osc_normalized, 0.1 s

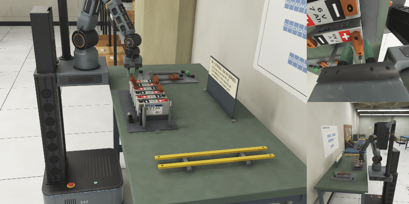R 301 -198 129, 0 0 -100, -100 -1 0, 30. Base. Camera 55 -1826 739, 20 88 -42, 98 -20 4

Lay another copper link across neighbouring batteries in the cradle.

[0.034, 0.038, 0.084, 0.000, 0.000, 0.000, 0.25, 0.000, 0.000, 0.000]
